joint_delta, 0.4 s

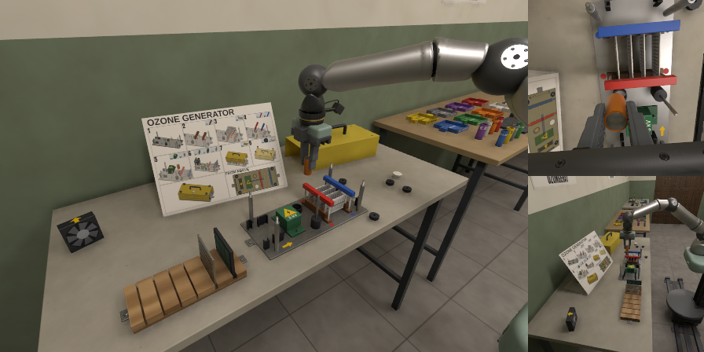R joints -2 49 39 62 -29 78 -53, 642 237 160, 0 0 -100, -100 0 0, 24. Torso joints 475. Base. Camera 136 697 511, 74 -45 -51, -53 -85 -1

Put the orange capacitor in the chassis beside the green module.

R465553480533477417545490 B500500500
